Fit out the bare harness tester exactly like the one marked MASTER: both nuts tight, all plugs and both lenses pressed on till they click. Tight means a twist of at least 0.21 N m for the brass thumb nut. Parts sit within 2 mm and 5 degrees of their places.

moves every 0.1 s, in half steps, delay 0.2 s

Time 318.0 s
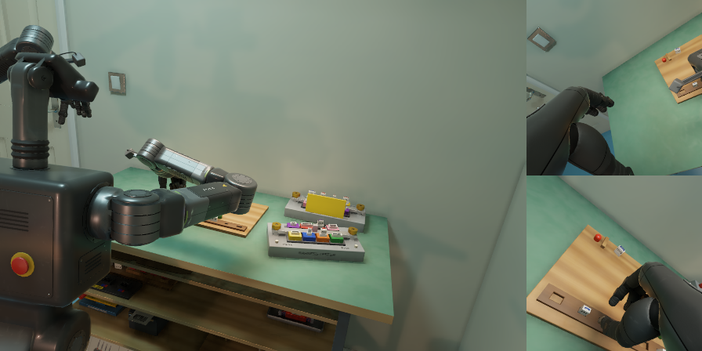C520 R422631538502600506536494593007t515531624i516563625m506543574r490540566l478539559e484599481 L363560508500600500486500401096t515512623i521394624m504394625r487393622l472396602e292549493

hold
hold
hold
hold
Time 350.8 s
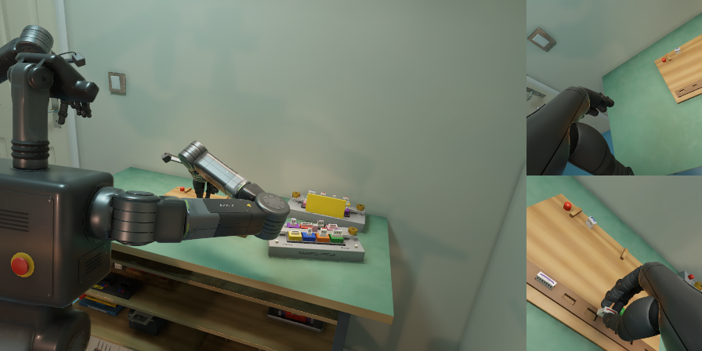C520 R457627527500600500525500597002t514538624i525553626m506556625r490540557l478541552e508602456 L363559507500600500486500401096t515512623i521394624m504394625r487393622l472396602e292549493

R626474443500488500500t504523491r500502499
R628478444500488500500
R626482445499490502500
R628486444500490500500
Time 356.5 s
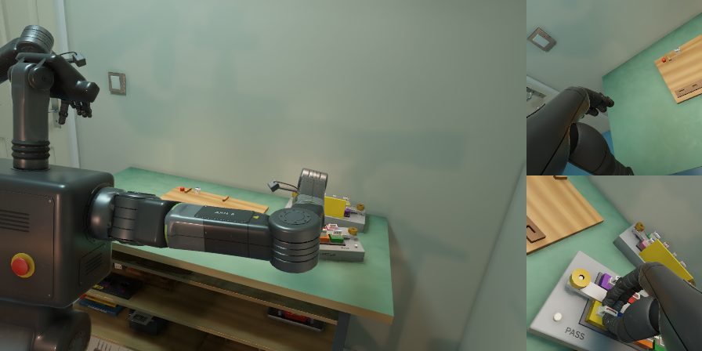C520 R533628494500600503505497600007t514535624i525556626m506558626r490543556l478542551e517581393 L363559507500600500486500401096t515512623i521394624m504394625r487393622l472396602e291549493

Rr500498507l500498505
hold
R493484502t501499500i500501500m500501500r500500504l500500502
R488462504500502500500r500500502l500500502
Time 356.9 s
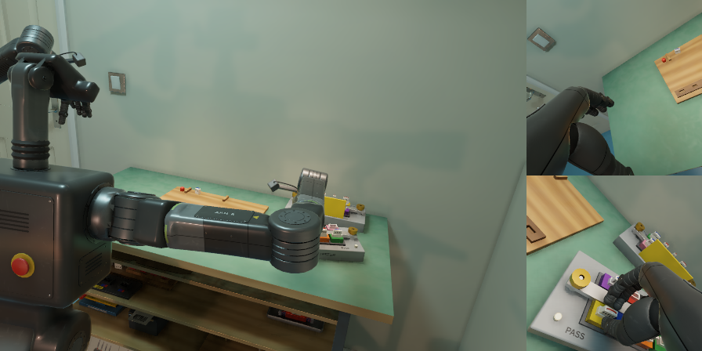C520 R533628494500600503505497600015t514532624i524562626m506562626r490542560l479539554e517581393 L363559507500600500486500401096t515512623i521394624m504394625r487393622l472396602e291549493

R463452514500504500500r500500502
R424460528498508499500t500499500
R390476542498510499500r500500502l501500502
R374488549498510499500r500499501
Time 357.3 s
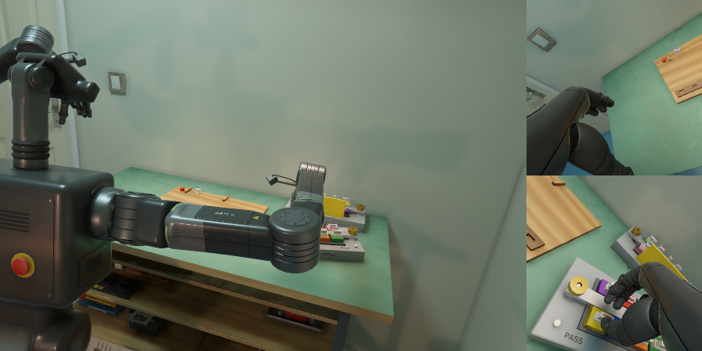C520 R530623496500600503506497600017t515531624i524563626m506563626r490541564l478539557e517581394 L363559507500600500486500401096t515512623i521394624m504394625r487393622l472396602e291549493

R372494550500508500500
R369498551500508500500l500500501
R370502549500508500500
R370504549500508500500
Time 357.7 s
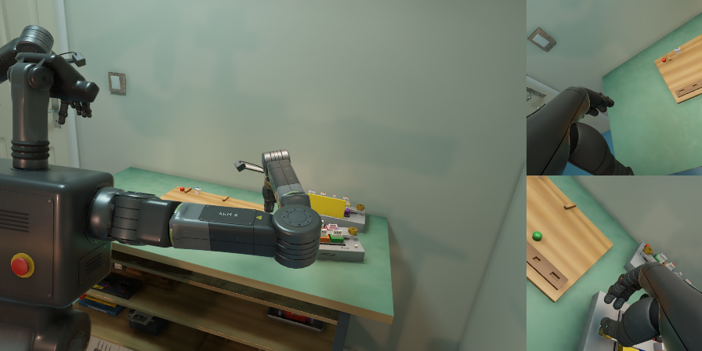C520 R507620505500600502513498599018t515530624i524563626m506563626r490540566l479539559e519585404 L363559507500600500486500401096t515512623i521394624m504394625r487393622l472396602e291549493

R369506551500506500500e488540625
R369508551500506500500
R370510549500508500500
R371514548498508499500
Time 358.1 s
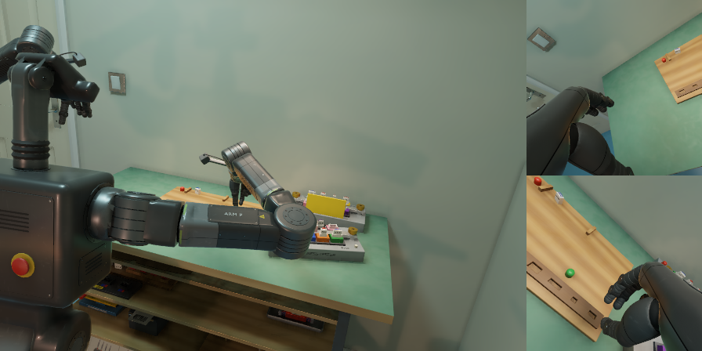C520 R482621515500600502518498598018t515530624i524563626m506563626r490540566l479539559e519594426 L363559507500600500486500401096t515512623i521394624m504394625r487393622l472396602e292549493

R371518548498508499500
R371522548500508500500
R375528547500508500500e416520610
R385534544500508500500e415518595
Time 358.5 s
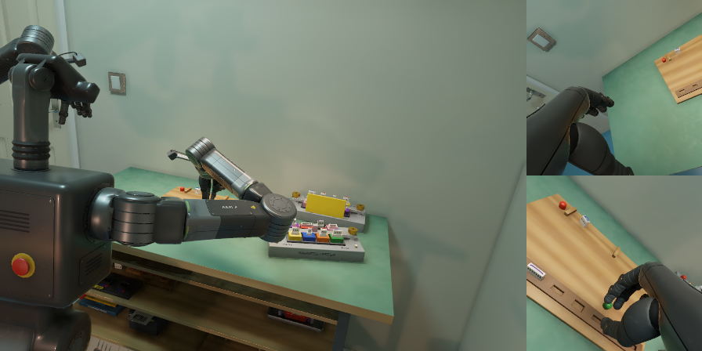C520 R457624526501600501523499597018t515530624i524563626m506563626r490540566l479539559e509601453 L363559507500600500486500401096t515512623i521394624m504394625r487393622l472396602e292549493

R407540535500508500500e428520570
R442546520500506500500
R476536508500504500500
R494520500
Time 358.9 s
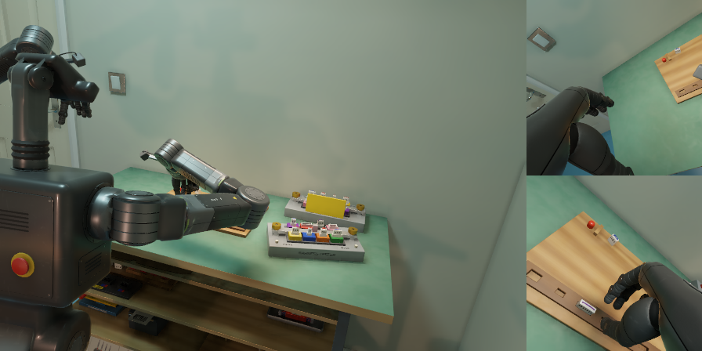C520 R434631535501600500529499596018t515530624i524563626m506563626r490540566l479539559e493605473 L363560508500600500486500401096t515512623i521394624m504394625r487393622l472396602e292549493

hold
hold
hold
hold
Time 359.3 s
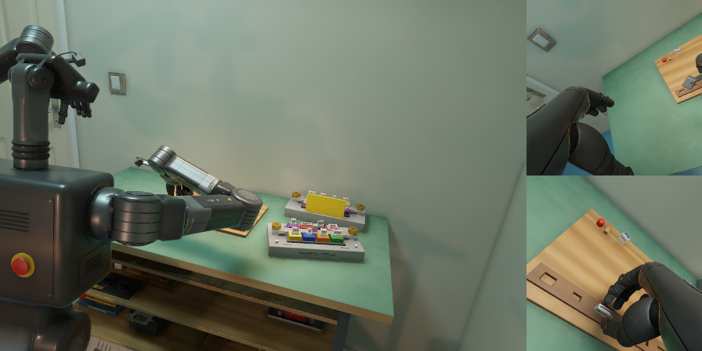C520 R431637536501600500530500595018t515530624i524563626m506563626r490540566l479539559e490608475 L363559507500600500486500401096t515512623i521394624m504394625r487393622l472396602e292549493

hold
hold
R503498499
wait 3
R500504500500502500500
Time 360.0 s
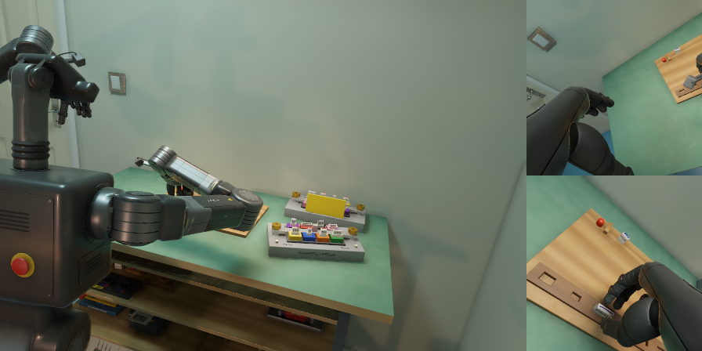C520 R431637536501600500530500595018t515530624i524563626m506563626r490540566l479539559e491608475 L363559507500600500486500401096t515512623i521394624m504394625r487393622l472396602e292549493

R501512503499504502500
R501514503
R499512502t500503500i500496500m500496500
R500508500t500505500i500493500m500494500
R499506497
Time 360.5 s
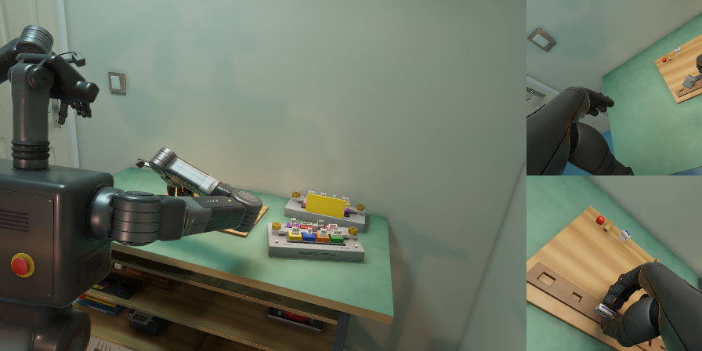C520 R431639537500600500532500595018t515530624i524563626m506563626r490540566l479539559e490609474 L363559507500600500486500401096t515512623i521394624m504394625r487393622l472396602e292549493

Rt500505500i500493499m500494499
Rt500504500i500493499m500494499
Rt500502500i500498500m500494500
Rt500505498i499497499m500498499
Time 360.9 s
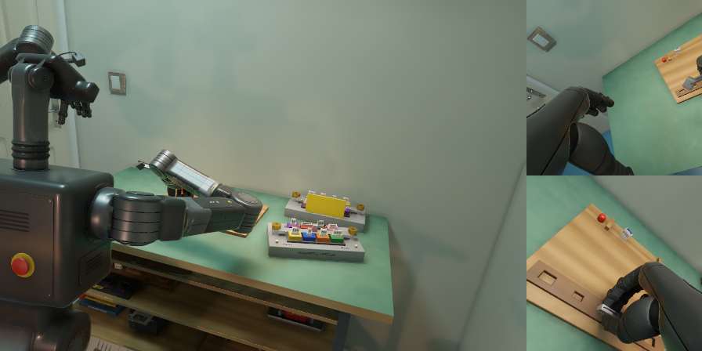C520 R431640537500600500532500595007t515535624i524556626m506557626r490540566l479539559e490609474 L363559507500600500486500401096t515512623i521394624m504394625r487393622l472396602e292549493

Rt501514495i498494497m500496497r500501498l500500498
R503484497t502522491i497490495m499492494r500500497l501500497
R510458495502496501500t503523491i497489495m499490494
R538438488502492501500i497488495r500500497l501501497
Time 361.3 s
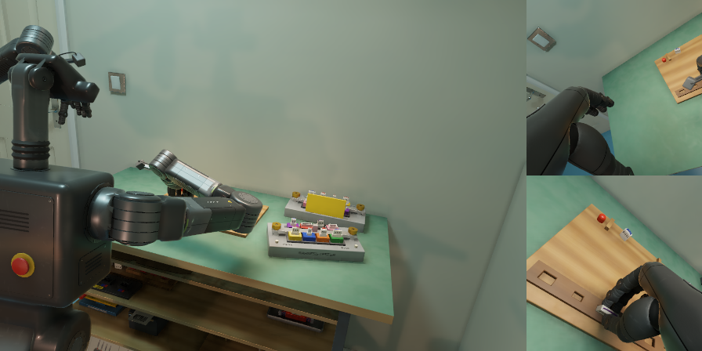C520 R431640537500600500532500595004t515536624i524555626m506555626r490540566l479539559e490609474 L363559508500600500486500401096t515512623i521394624m504394625r487393622l472396602e292549493

R578434479500490500500r500500497
R612442472500490500500l500500498e579464422
R630452468500488500500r500500497l500500498e583466402
R638462464500488500500e580470388
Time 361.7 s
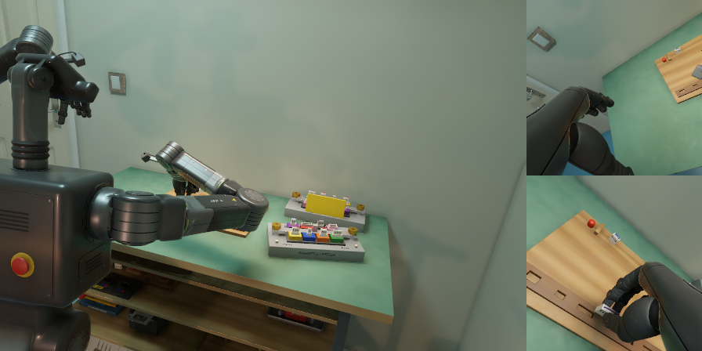C520 R439631535500600500528500596002t515537624i524554625m506555625r490540562l479540555e496605470 L363559507500600500486500401096t515512623i521394624m504394625r487393622l472396602e292549493

R640470465500490500500r500501497l500501498e569474384
R640472465500490500500
R638476464500490500500
R638480464500490500500r499501498l500501498
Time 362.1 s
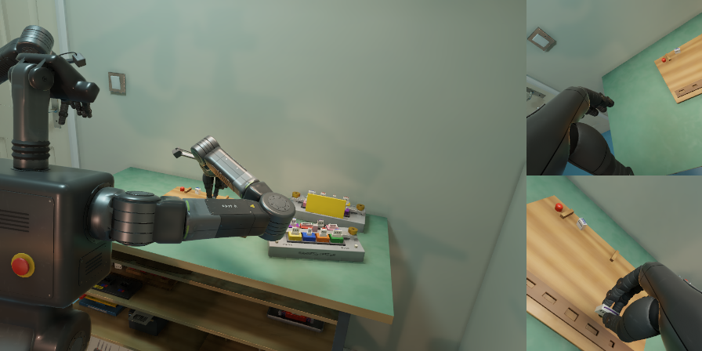C520 R465623528500600500520500598002t515537624i524554625m506555625r491540559l479540553e512599448 L363560507500600500486500401096t515512623i521394624m504394625r487393622l472396602e292549493

R637484466500492500500
R640486465500492500500
R640488465501490498500r500502499
R638490464501490498500
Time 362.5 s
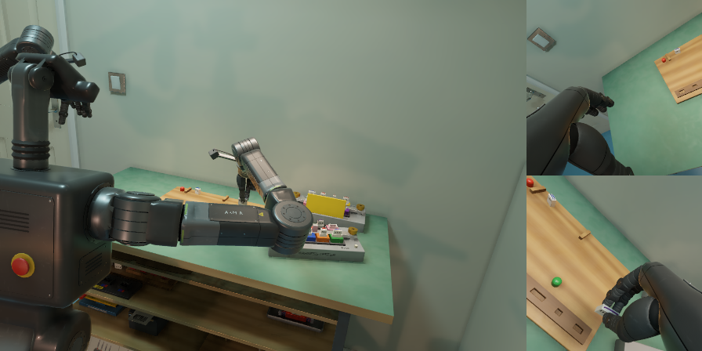C520 R493619521499600500514500599002t515537624i524554625m506555625r490541556l478541551e519594427 L363559507500600500486500401096t515512623i521394624m504394625r487393622l472396602e292549493

R638494464501488498500
R635500465501488498500
R630508468501488498500
R605520473501490498500
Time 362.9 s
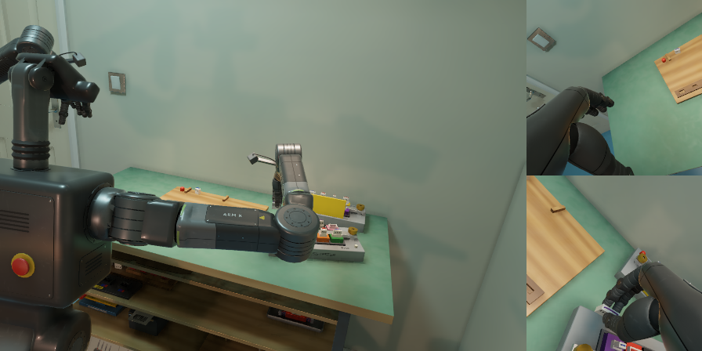C520 R521618514500600500507500600002t515537624i524554625m506555625r490543556l478542551e520590415 L363559507500600500486500401096t515512623i521394624m504394625r487393622l472396602e292549493

R564536482500490500500
R527536490
R506520496
hold
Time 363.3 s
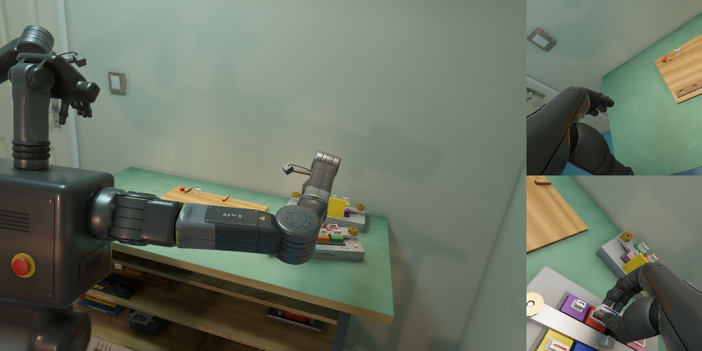C520 R543622509499600501499499600002t515537624i524554625m506555625r490543556l478542551e520590413 L363559507500600500486500401096t515512623i521394624m504394625r487393622l472396602e292550493

R496496499501500498500
hold
hold
R497498503496500501500
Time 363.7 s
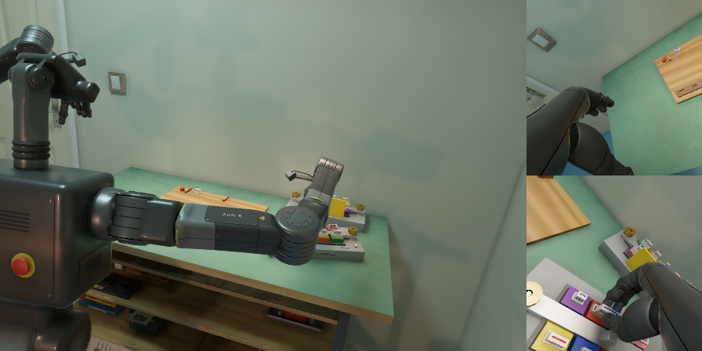C520 R544625508500600501498499600002t515537624i524554625m506555625r490543556l478542551e520590413 L363559507500600500486500401096t515512623i521394624m504394625r487393622l472396602e291550493

R497498508493500502500
R497498508
R499500502
R499502497
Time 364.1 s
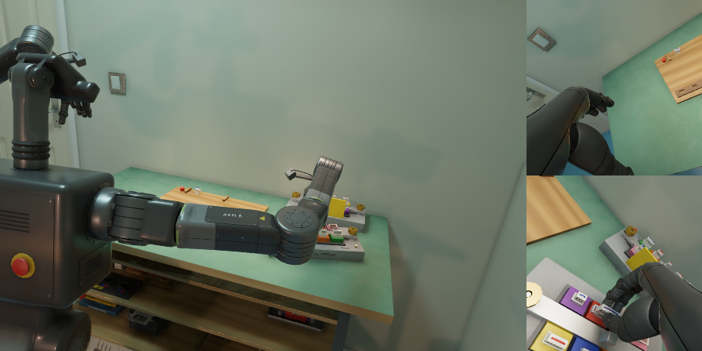C520 R543625509499600498498502600002t515537624i524554625m506555625r490543556l478542551e520591415 L363559507500600500486500401096t515512623i521394624m504394625r487393622l472396602e292550493

R499504497
R496506499
R496508499
hold
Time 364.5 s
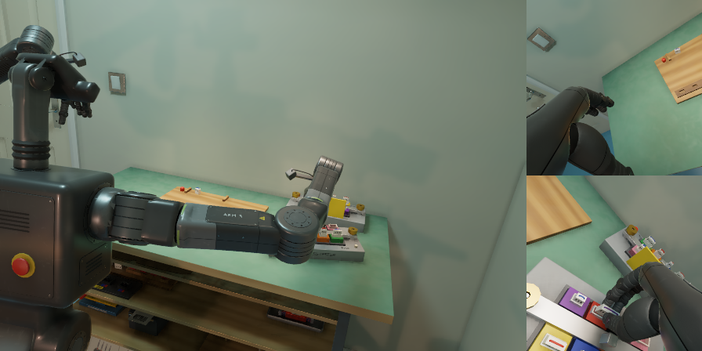C520 R544626509499600498498502600002t515537624i524554625m506555625r490543556l478542551e520591415 L363559507500600500486500401096t515512623i521394624m504394625r487393622l472396602e292550493

R498504499
hold
hold
R499512497
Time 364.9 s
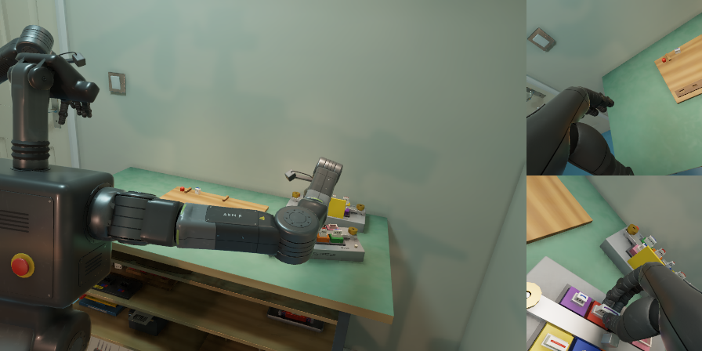C520 R544627509499600498498502600002t515537624i524554625m506555625r490543556l478542551e520591415 L363559507500600500486500401096t515512623i521394624m504394625r487393622l472396602e292550493

R501522498498500499500
R501528498
R501532498
R501530498
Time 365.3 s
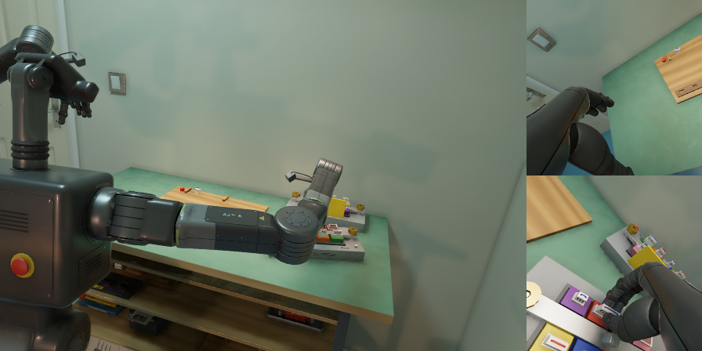C520 R544628509499600498498502600002t515537624i524554625m506555625r490543556l478542551e520591415 L363559507500600500486500401096t515512623i521394624m504394625r487393622l472396602e292549493

hold
R499514497
R498504499
R498498499
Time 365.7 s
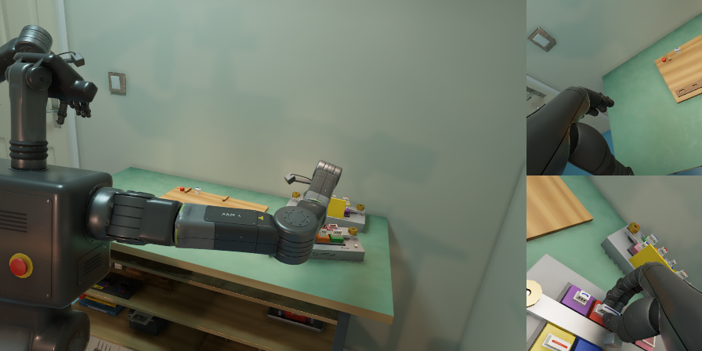C520 R544629510500600499499501600002t515537624i524554625m506554624r490543556l478542551e520591415 L363559507500600500486500401096t515512623i521394624m504394625r487393622l472396602e292549493

R498494499
hold
hold
hold
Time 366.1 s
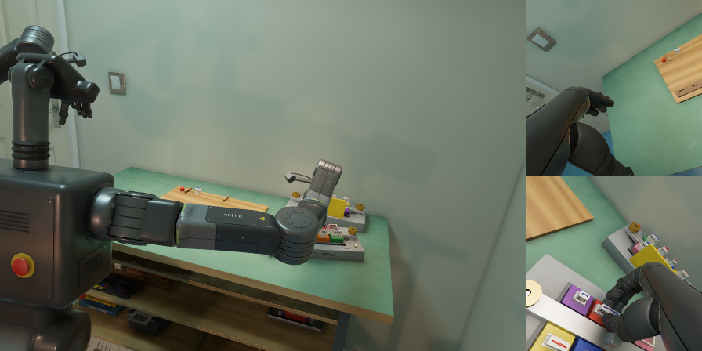C520 R544629510499600497498503600002t515537624i524554625m506555624r490543556l478542551e520592415 L363560507500600500486500401096t515512623i521394624m504394625r487393622l472396602e292550493

hold
R496494499
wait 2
R496494499t501511496i498494498m500495498
Rt501500500i500499500m500499500
Rt500499500i500501500m500501500
R496494499t500499500i500501500m500502500
Rt500499499i500502499m500502499
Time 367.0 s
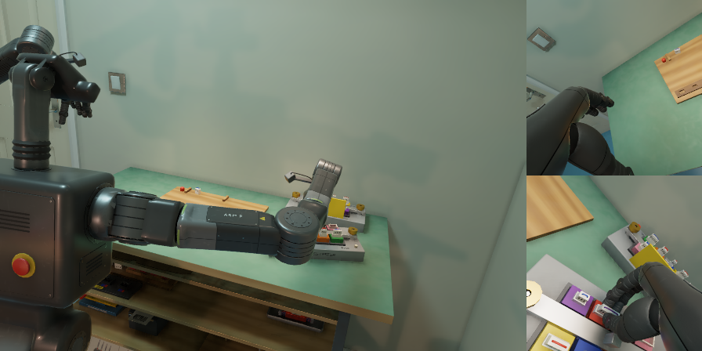C520 R544629510499600497498503600003t515537624i524555626m506555625r490543556l478542551e520591415 L363559507500600500486500401096t515512623i521394624m504394625r487393622l472396602e291550493

Rt500498500i500503500m500503500
Rt500496500i500506500m500504500r500498504l500499503
Rm500504500
Rt500498500m500503500r500498507l501498506
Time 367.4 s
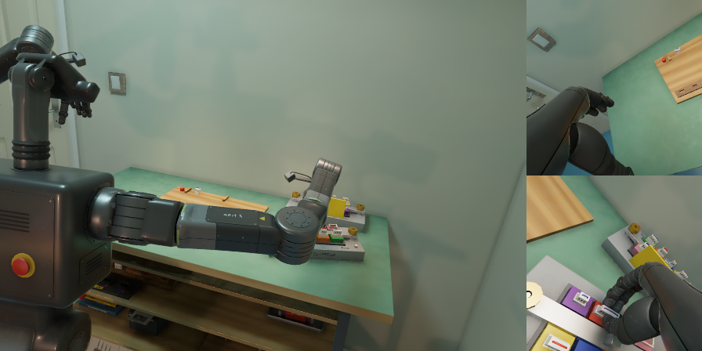C520 R543628510499600497498503600008t515534624i524557625m506558625r490543556l478542551e520591415 L363559507500600500486500401096t515512623i521394624m504394625r487393622l472396602e291550493

Rr500500504l500499504
R494484500500502500500t500497500i500503500m500504501r500500503l500500502
R488462504500506500500r500500502l500500502
R465450521500512500500r500500502
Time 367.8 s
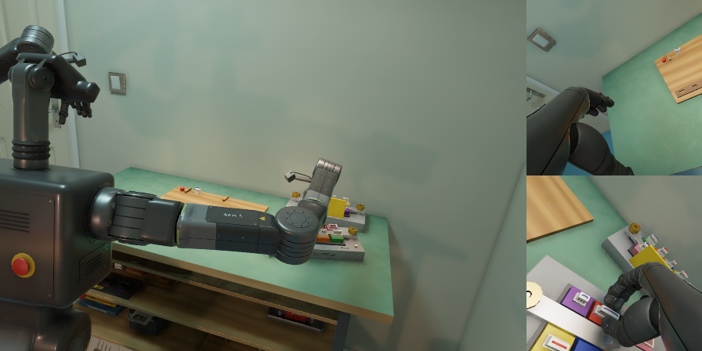C520 R543628510499600497498503600015t515531624i524562626m506562625r490541562l479539556e520591415 L363559507500600500486500401096t515512623i521394624m504394625r487393622l472396602e292550493

R431460546500520500500m500501500r500500502e498502529
R402476567503522499500r500500502l500500502e497506545
R385486578503522499500e493510561
R383492579500520500500r500499501
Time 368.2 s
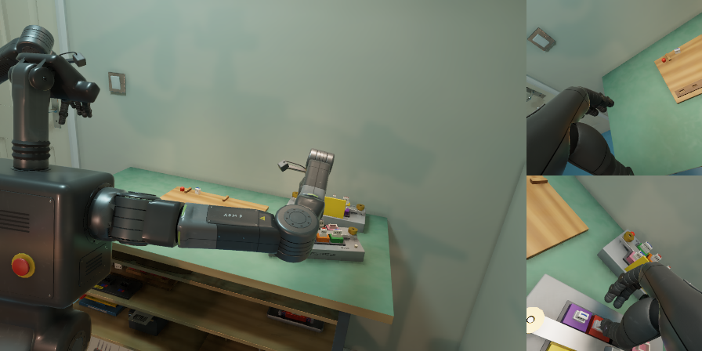C520 R537621514499600497506503600021t515528624i524565626m506565626r490541564l478539558e520592419 L363559507500600500486500401096t515512623i521394624m504394625r487393622l472396602e291549493

R383496579500520500500
R383498579500520500500l501500500
R382500581503518499500
R383502579503518499500
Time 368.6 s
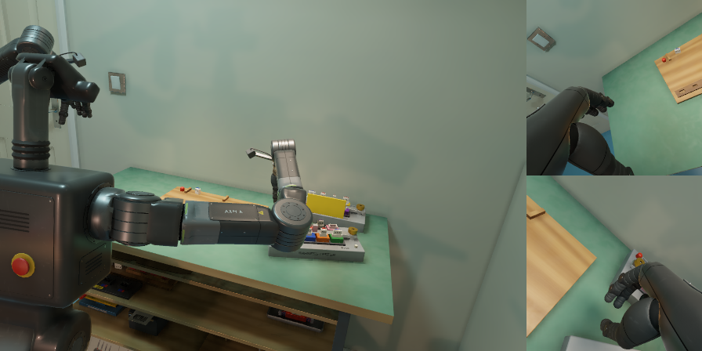C520 R515620530499600498521503598022t515528624i524565626m506565625r490540566l478539559e518594433 L363560508500600500486500401096t515512623i521394624m504394625r487393622l472396602e292549493

R383504578503518499500e449506603
R383508579500518500500e437502605
R385508580500518500500e430498602
R383510579501518498500e417502602
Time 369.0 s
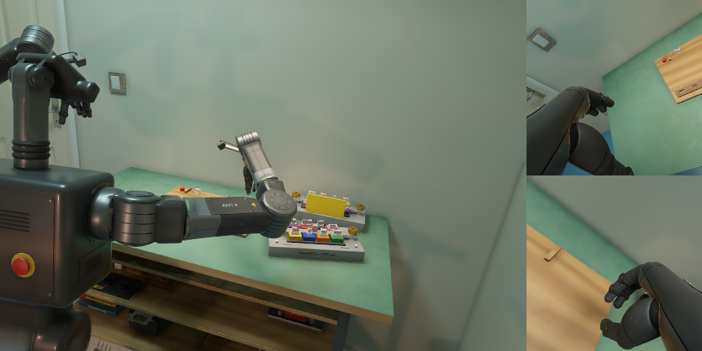C520 R492621547499600499533502594022t515528624i524565626m506565625r490540566l479539559e510597454 L363559507500600500486500401096t515512623i521394624m504394625r487393622l472396602e292549493

R383512578503518499500e408502597
R383514578503518499500e398500591
R385520578501520498500e385496585
R390524576501520498500e376496575
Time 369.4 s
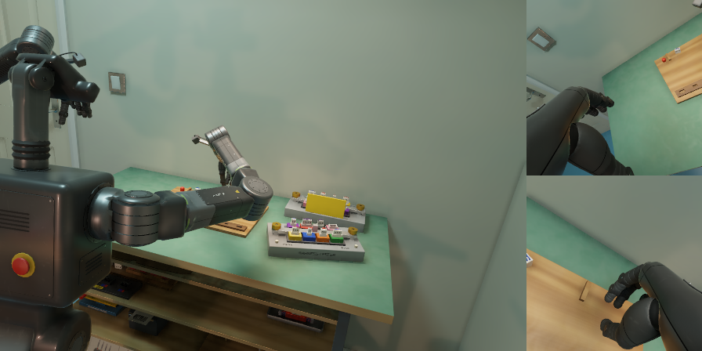C520 R469623563499600499544501590022t515528624i524565626m506565625r490540566l479539559e494597474 L363560508500600500486500401096t515512623i521394624m504394625r487393622l472396602e292549493

R397530570503520499500e374494563
R415538555503520499500
R447542534503518499500
R478536515503512499500
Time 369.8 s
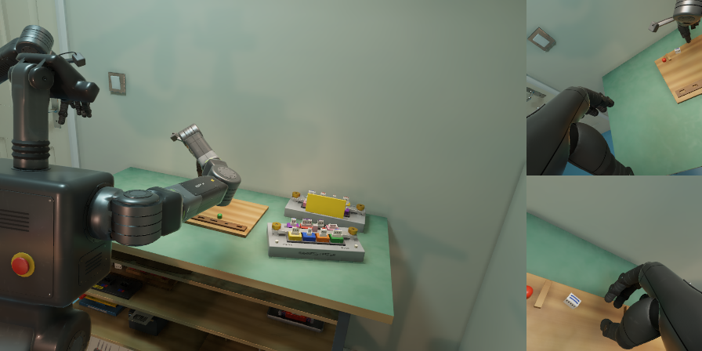C520 R447629579499600499556501583022t515528624i524565626m506565625r490540566l479539559e470596490 L363559508500600500486500401096t515512623i521394624m504394625r487393622l472396602e292549493

R494520504
hold
hold
hold
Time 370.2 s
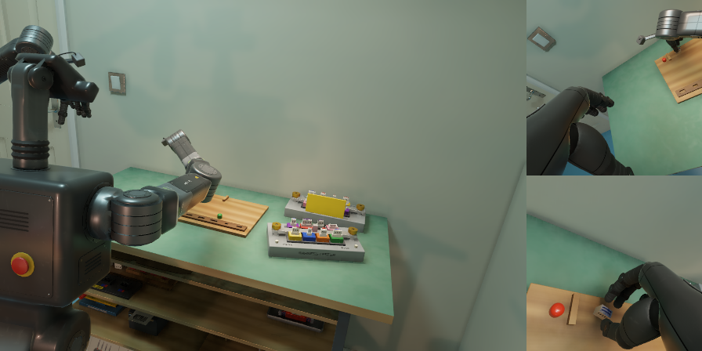C520 R440635584500600500563500577022t515528624i524565626m506565625r490540566l479539559e459597493 L363560508500600500486500401096t515512623i521394624m504394625r487393622l472396602e292549493

hold
hold
R503498497
R503500497
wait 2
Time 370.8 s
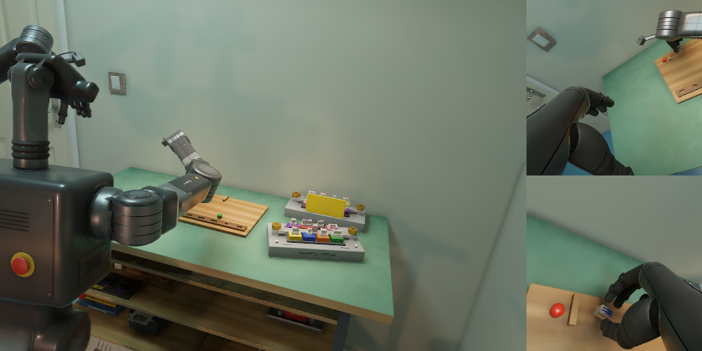C520 R440636584500600500563500577022t515528624i524565626m506565625r490540566l479539559e459598493 L363559508500600500486500401096t515512623i521394624m504394625r487393622l472396602e292549493

hold
R504508499500502500500
R508518503
R506520502500502500500
R504514499t500502500i500497500m500497500
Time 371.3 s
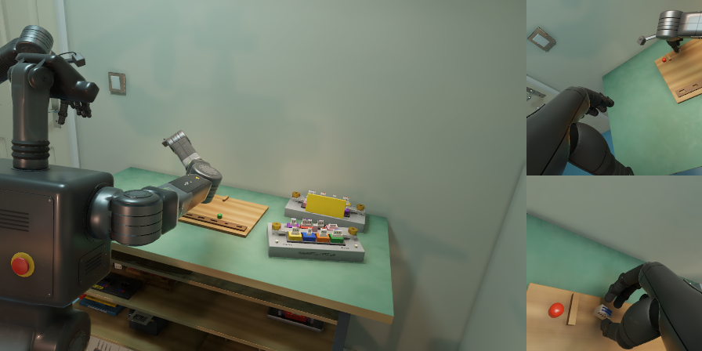C520 R441636584500600500564500577022t515528624i524565626m506565625r490540566l479539559e459598493 L363559507500600500486500401096t515512623i521394624m504394625r487393622l472396602e292549493

R503506499t500504500i500494500m500495500
R501504498m500495500
Rt500504500i499494500m500494500
Rt500504500i499494500m500495500
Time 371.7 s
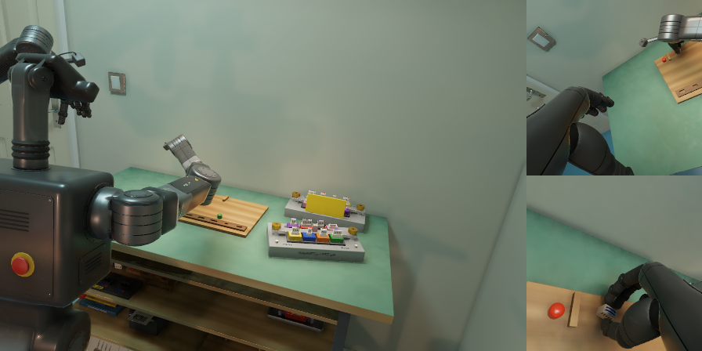C520 R441640585500600500564500577018t515530624i524562626m506563626r490540566l479539559e459600493 L363560508500600500486500401096t515512623i521394624m504394625r487393622l472396602e292549493

Ri500494500m500494500
Rt501500500i500498499m500499499
Rt501509498i499496498m500496498r500500499l500500499
R506484494500498500500t502518494i498493497m499493496r500500497l500500497
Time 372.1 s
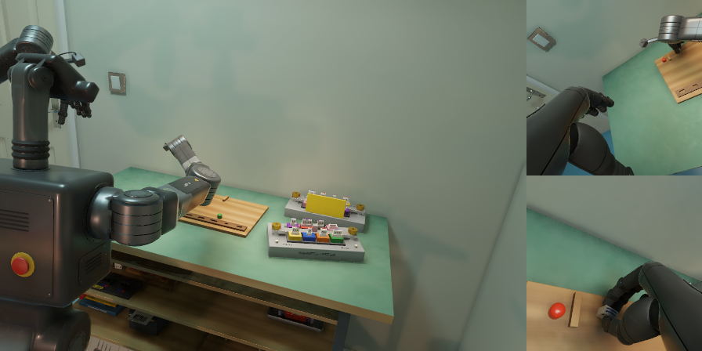C520 R441640585500600500564500577009t515533625i524556626m506557626r490540566l479539559e458600493 L363559507500600500486500401096t515512623i521394624m504394625r487393622l472396602e292549493

R514460490500494500500t503524491i498490496m499490495
R538442475500488500500i498489496r500500497
R571440455500482500500i497487495m499489495r500500497l501501498
R603450437500478500500t502521492l501501498e625492447
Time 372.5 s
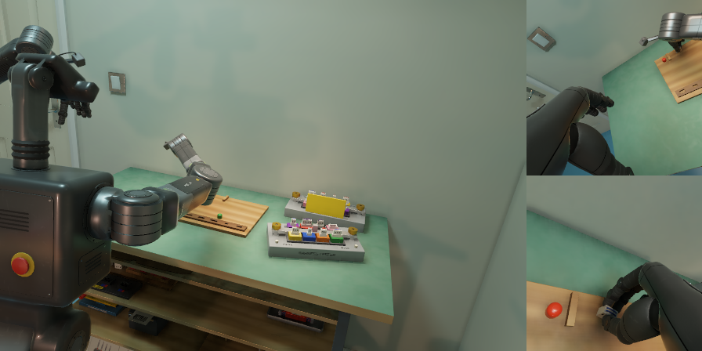C520 R442637584500600500563500578007t515535624i524556626m506557625r490540563l479540557e460599493 L363560508500600500486500401096t515512623i521394624m504394625r487393622l472396602e292549493

R618460429499478502500r500500497l501501498
R622468424499480502500m500489495r500500497l500500498
R622474424497482501500
R622476424498482499500r500501497l500500498
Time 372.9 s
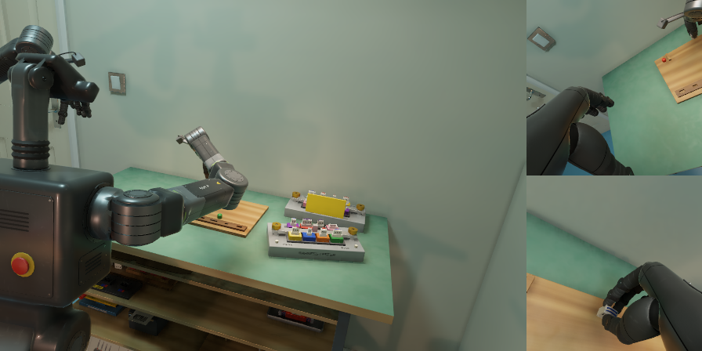C520 R459627574501600501552499585006t515535624i523556626m505556625r490540560l479540555e482597483 L363559507500600500486500401096t515512623i521394624m504394625r487393622l472396602e292549493

R622480424500484500500
R622482424500484500500e576492406
R622484424500484500500r499501499l500501499e566490404
R622484426500484500500e556486407
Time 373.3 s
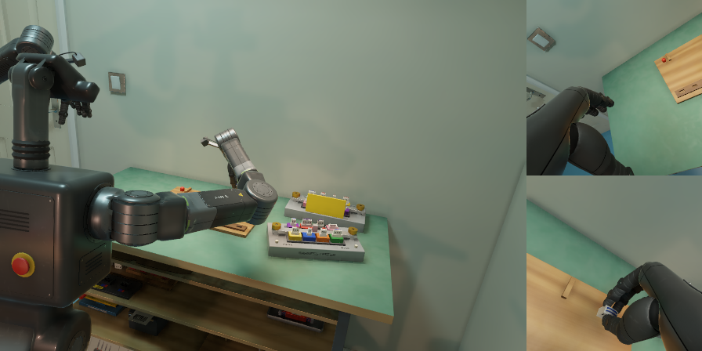C520 R484623559501600500541499591006t515535624i523556626m506556625r491541557l479541552e501598466 L363559507500600500486500401096t515512623i521394624m504394625r487393622l472396602e292549493

R622486424497484501500
R620488424497484501500r500502499
R620488424500484500500
R622490424500484500500
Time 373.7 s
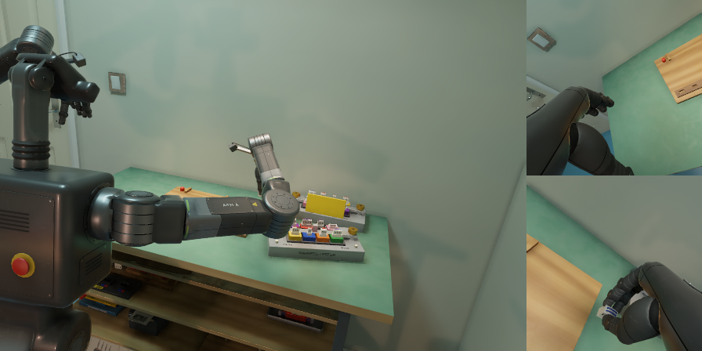C520 R508621544500600500531500595006t515535624i523556626m506556625r490541556l478542552e513596446 L363560507500600500486500401096t515512623i521394624m504394625r487393622l472396602e292550493

R622492424500484500500
R620494426500482500500
R622496426501482498500
R620500426501480498500
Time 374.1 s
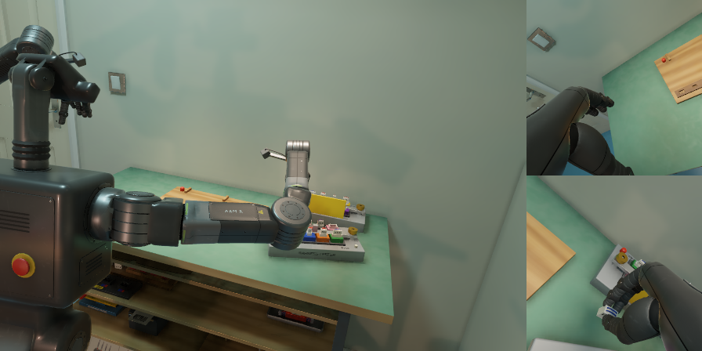C520 R533619529500600500520500598006t515535624i523556626m506556625r490543556l478542551e518594432 L363559507500600500486500401096t515512623i521394624m504394625r487393622l472396602e292549493

R615506428500478500500
R593516442500480500500
R560526462501482498500
R531526479499488497500
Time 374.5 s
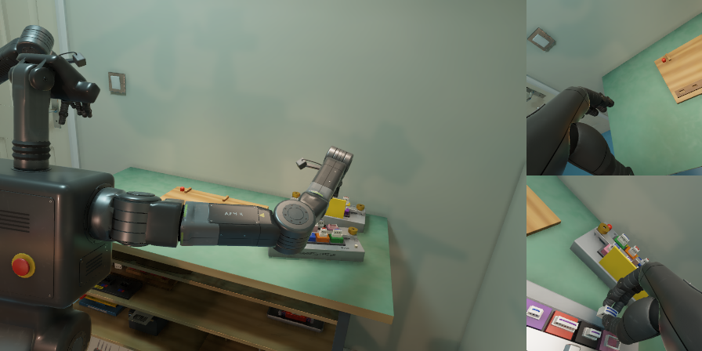C520 R557620514500600500507500600006t515535624i523556626m506556625r490543556l478542551e519593427 L363559507500600500486500401096t515512623i521394624m504394625r487393622l472396602e292550493

R510514489499494497500
hold
Rt501522491l500500499
hold
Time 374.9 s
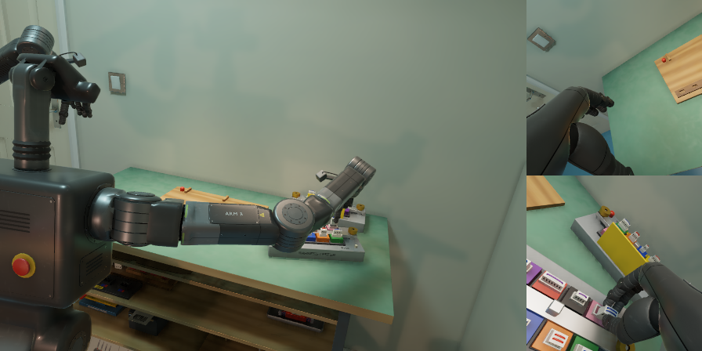C520 R566625509500600500498500600006t515535624i523556626m506556625r490543556l478542551e519593429 L363559508500600500486500401096t515512623i521394624m504394625r487393622l472396602e291550493

hold
hold
hold
R496496501
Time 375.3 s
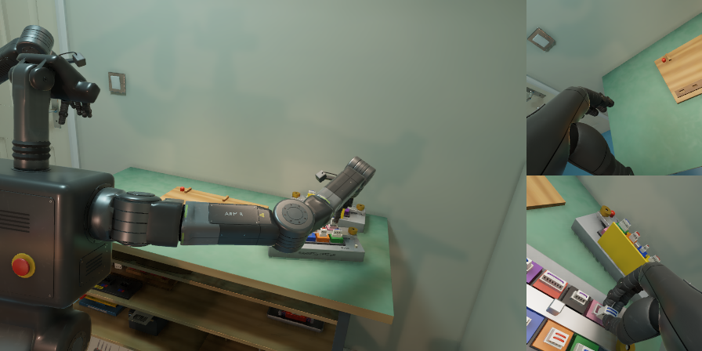C520 R565625509500600500498500600006t514535624i523556626m506556625r490543556l478542551e519593429 L363559507500600500486500401096t515512623i521394624m504394625r487393622l472396602e292550493

hold
hold
hold
R497498501504502501500
R499500504508504503500
